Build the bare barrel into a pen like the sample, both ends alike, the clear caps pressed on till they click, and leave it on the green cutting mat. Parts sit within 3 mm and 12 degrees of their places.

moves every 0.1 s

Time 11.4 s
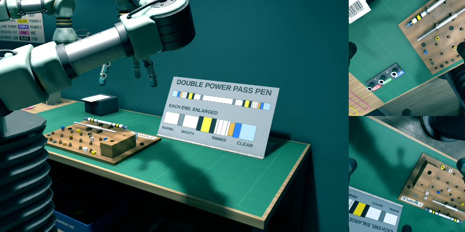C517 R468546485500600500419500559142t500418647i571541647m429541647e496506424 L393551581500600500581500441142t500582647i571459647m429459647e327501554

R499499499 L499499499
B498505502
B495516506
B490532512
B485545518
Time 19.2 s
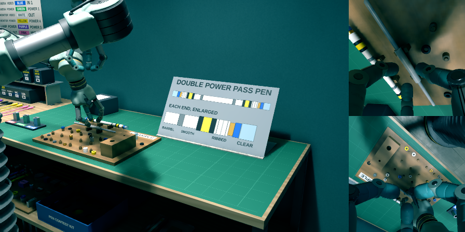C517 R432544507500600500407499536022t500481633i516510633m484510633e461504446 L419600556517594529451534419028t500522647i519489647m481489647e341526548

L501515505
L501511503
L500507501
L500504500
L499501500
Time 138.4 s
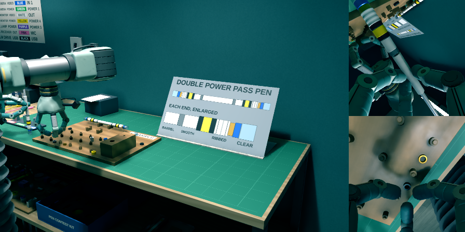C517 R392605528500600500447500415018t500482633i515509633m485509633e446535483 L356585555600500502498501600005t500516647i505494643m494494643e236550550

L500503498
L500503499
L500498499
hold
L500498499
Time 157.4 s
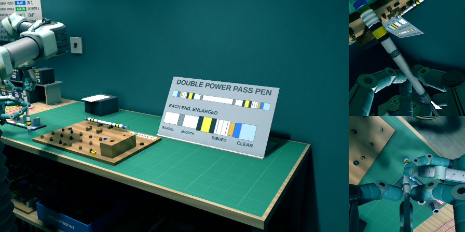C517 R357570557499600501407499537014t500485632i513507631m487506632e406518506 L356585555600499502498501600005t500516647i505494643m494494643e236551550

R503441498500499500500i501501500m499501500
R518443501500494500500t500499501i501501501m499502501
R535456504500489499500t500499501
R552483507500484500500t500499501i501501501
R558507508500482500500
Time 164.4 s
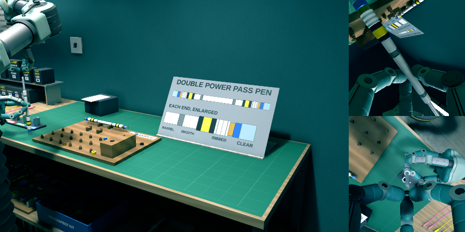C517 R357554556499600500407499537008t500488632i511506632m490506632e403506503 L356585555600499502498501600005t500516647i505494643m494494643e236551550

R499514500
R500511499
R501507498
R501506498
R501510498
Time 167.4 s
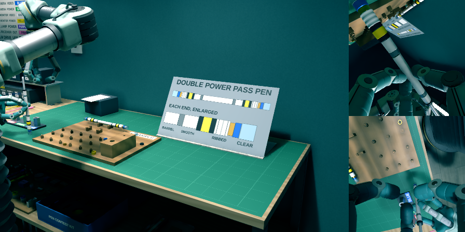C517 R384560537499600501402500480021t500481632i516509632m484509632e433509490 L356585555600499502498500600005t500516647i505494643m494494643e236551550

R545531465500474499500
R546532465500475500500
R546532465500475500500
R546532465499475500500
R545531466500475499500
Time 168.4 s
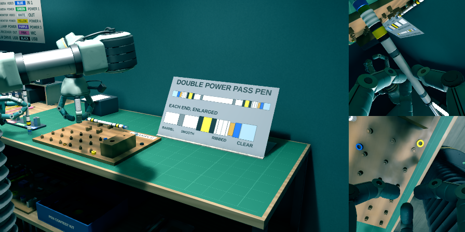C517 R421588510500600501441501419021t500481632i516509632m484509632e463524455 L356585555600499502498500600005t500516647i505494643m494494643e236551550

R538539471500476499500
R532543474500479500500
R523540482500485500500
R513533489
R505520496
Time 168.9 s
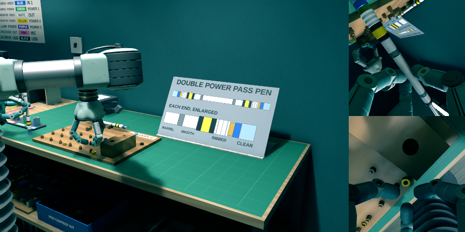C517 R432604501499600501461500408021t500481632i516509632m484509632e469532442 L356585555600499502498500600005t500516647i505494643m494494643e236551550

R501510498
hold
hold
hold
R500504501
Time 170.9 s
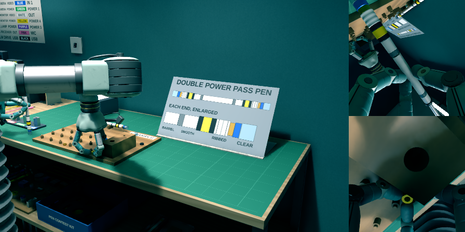C517 R433612503500600501461501408014t500486633i513508633m487508633e468537443 L356585555600499502498500600005t500516647i505494643m494494643e236551550

Rt500502498i497498498m503498498
Rt500504497i494496496m506496496
hold
Rt500503499
R500497499i497498498m503498498
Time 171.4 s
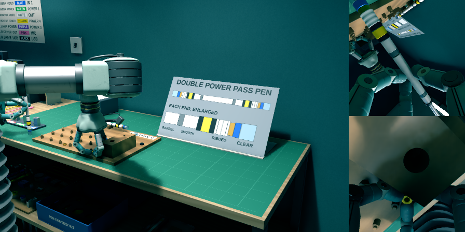C517 R433612502500600501461500408010t500487631i511507631m489506631e468538443 L356585555600499502498500600005t500516647i505494643m494494643e236551550

R500491499
R499482499
R497471500
R491463505500503500500t500501499i498499499m502499499
R480458513500510500500
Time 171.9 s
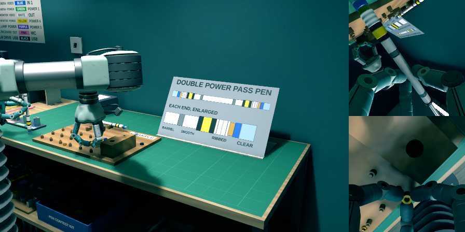C517 R431603503499600501460501408010t500487632i512507631m489506631e468534443 L356585555600499502498500600005t500516647i505494643m494494643e236551550

R470458521500516500500
R462460527499522500500
R459463529499524500500
R457464530500525500500
R457464530500525500500t500502499i498498499
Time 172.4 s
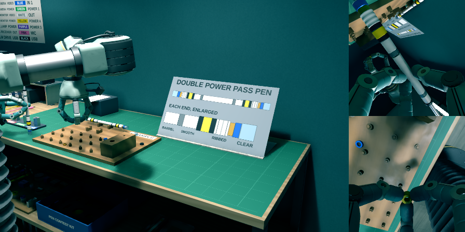C517 R416587514500600500434500425010t500487632i512507631m489506631e462526459 L356585555600499502498500600005t500516647i505494643m494494643e236551550

R457464530500525500500t500503498i497498498m503498498
R458464530500526501500
R457465529500526501500
R457465529501525501500
R458465529501525500500
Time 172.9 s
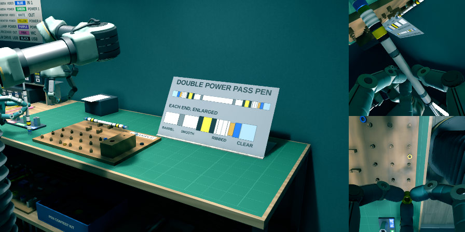C517 R398573527500600500411500454010t500487631i512507631m489506631e450519476 L356585555600499502498500600005t500516647i505494643m494494643e236551550

R458464530501525500500
R458465529500525500500
R457465529500525501500t500502499i498498499m502499499
R457466529500525501500i498499499
R456469531500525501500
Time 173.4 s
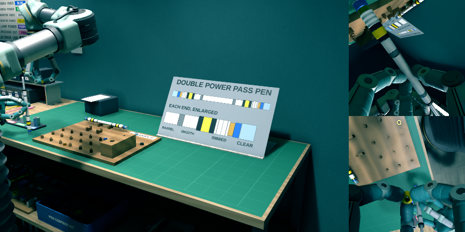C517 R380559540499600500401499489010t500487631i512507631m489506631e433511490 L356585555600499502498500600005t500516647i505494643m494494643e236551550

R455474532500526500500i498499499
R454481532500526500500
R455488531501525500500
R459495528501524500500
R466499523501523500500
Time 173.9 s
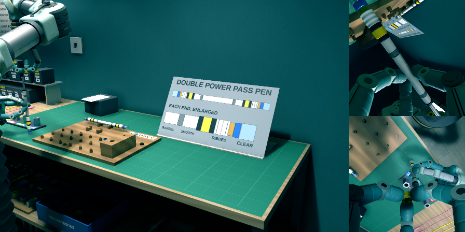C517 R362553553500600500403500524010t500487631i512507632m489506631e411506501 L356585555600499502498501600005t500516647i505494643m494494643e236551550

R477501516501518500500
R488500508501511500500
hold
hold
R500499499
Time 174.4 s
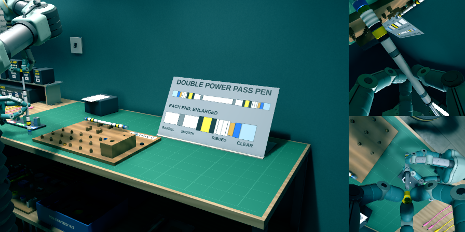C517 R357553556500600500407500537010t500487631i512507632m489506631e403507503 L356585555600499502498501600005t500516647i505494643m494494643e236551550

hold
R500500499
R500501499
R501504499
R501507499
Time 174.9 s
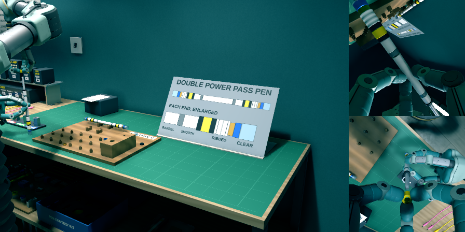C517 R357554557500600501407500537010t500487631i512507632m489506631e403508504 L356585555600499502498500600005t500516647i505494643m494494643e236551550

R501510499
R500510499
R500508498
R500507498
R501507498
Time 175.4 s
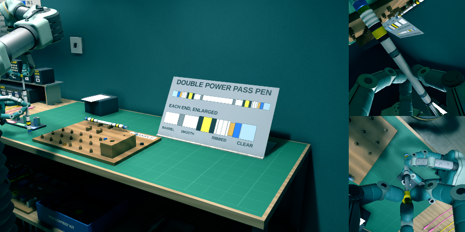C517 R357558557500600500407500537010t500487631i512507632m489506631e404510504 L356585555600499502498500600005t500516647i505494643m494494643e236551550

R501510499
R501514499
R500519499
R500523498
R500523498
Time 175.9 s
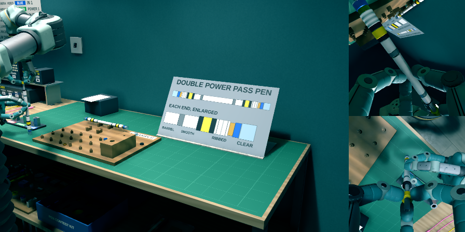C517 R357566557500600500407500537010t500487631i512507632m489507632e405515505 L356585555600499502498500600005t500516647i505494643m494494643e236551550

R500519498
R500512498
hold
hold
hold
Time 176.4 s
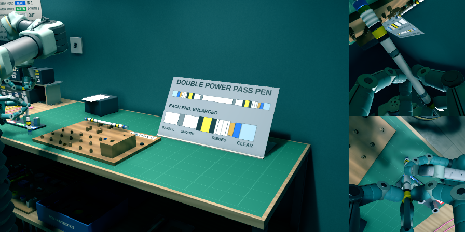C517 R357570557500600501407500537010t500487631i512507632m489507632e406519506 L356585555600499502498500600005t500516647i505494643m494494643e236551550

R500498499t500501500m501499500
Ri499499500
R501496499t500499500i501500500m499500500
R501494498t500498499i502501500m498501499
R501485498
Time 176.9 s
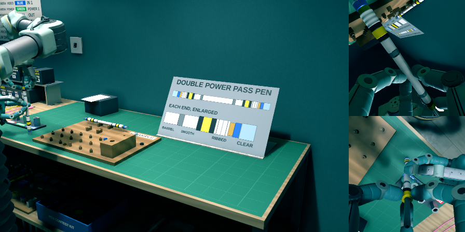C517 R357569557500600500407500537014t500485631i513508632m487507632e406518506 L356585555600499502498500600005t500516647i505494643m494494643e236551550

R501473498
R502455498500498500500t500499500m499501500
R506443496500495500500t500498501m499501501
R525450491500493500500i501501500m499501501
R546468484500492500500
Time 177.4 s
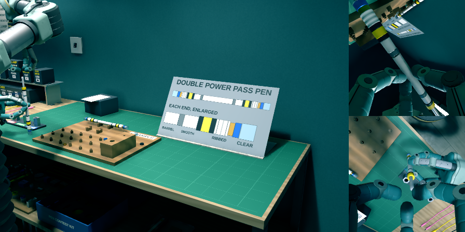C517 R361552555500600501405500532017t500483632i514508632m486508632e405506503 L356585555600499502498501600005t500516647i505494643m494494643e236551550

R563489479500491500500t500499501i501501501
R570503477500491500500
R569513477500491500500e557512474
R567519478500491500500e554516473
R566522478500491500500e551519472
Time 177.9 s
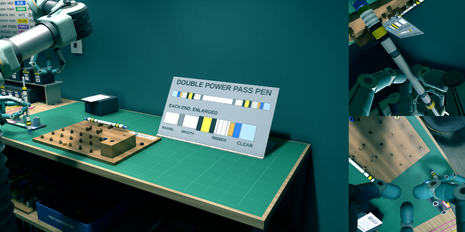C517 R389554547499600501402499519018t500482633i515509633m486508632e428507492 L356585555600499502498500600005t500516647i505494643m494494643e236551550

R566523478499491500500
R567524478499491500500
R567524478500491499500
R567524478500491499500
R567524478500491499500
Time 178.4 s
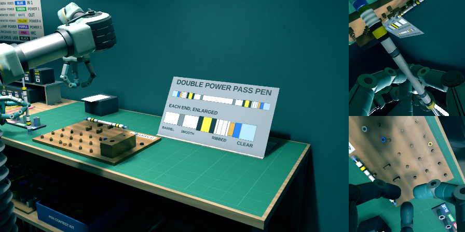C517 R416565539500600501400500506018t500482633i515509633m486508632e447513478 L356585555600499502498500600005t500516647i505494643m494494643e236551550

R566524478500491500500
R566525478500491500500
R566525478500491500500
R567524478500491500500
R567525479500491500500
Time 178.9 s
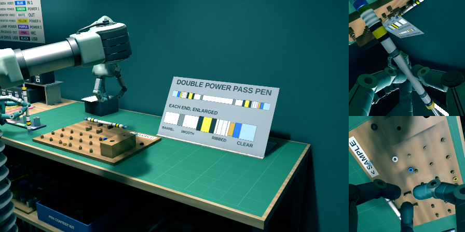C517 R444575530499600500400499493018t500482633i515509633m486508632e459519463 L356585555600499502498500600005t500516647i505494643m494494643e236551550

R565526479500491499500
R561532480500491499500
R555540482500491499500
R543551485500491500500
R531556490500492499500
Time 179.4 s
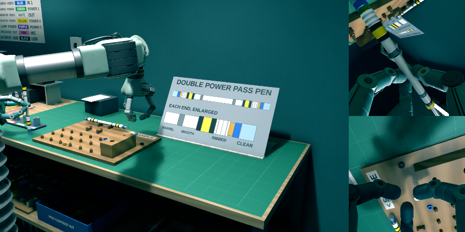C517 R467592524499600500402499480018t500482633i515509633m486508632e465527453 L356585555600499502498500600005t500516647i505494643m494494643e236551550

R517552494
R508541497
R502525498
hold
hold
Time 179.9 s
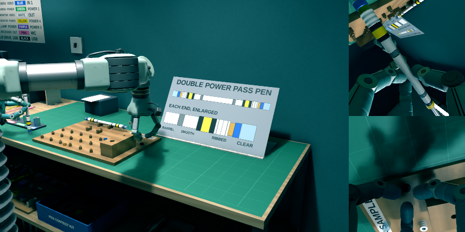C517 R470605522500600500403500477018t500482633i515509633m486508632e465536452 L356585555600499502498500600005t500516647i505494643m494494643e236551550

hold
hold
R499499502
R498499504
R497503504
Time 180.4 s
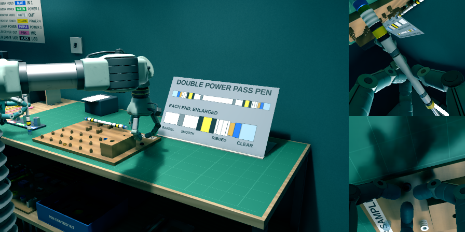C517 R470605523500600500403500477018t500482633i515509633m486508632e465536453 L356585555600499502498500600005t500516647i505494643m494494643e236551550

R498507502
R499511500
R500512499
R500511499
R499509499
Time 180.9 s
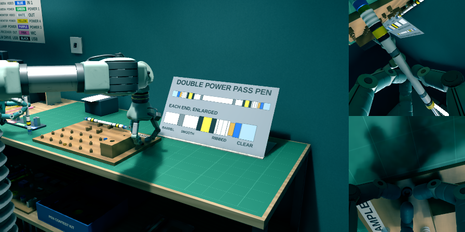C517 R470610524500600500403500477018t500482633i515509633m486508632e465539454 L356585555600499502498500600005t500516647i505494643m494494643e236551550

R499506499
hold
hold
hold
Rt500504500i496498500m503498501
